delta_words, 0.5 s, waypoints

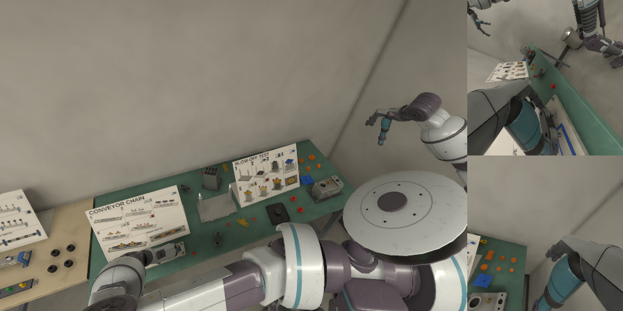R 697 671 793, 0 100 0, 6 0 100, 119, tips 21 -14 152, 30 130 154, 6 130 155. L -315 1107 381, -17 87 45, -93 0 -36, 50, tips 22 -9 153, 22 -103 155, 8 -56 78. Base. Camera 2012, 1 73 68, 100 -1 0

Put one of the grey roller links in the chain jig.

R down 1 L down 13 tipaway 0 close 16t500482499i502517499m500500500 B500500500
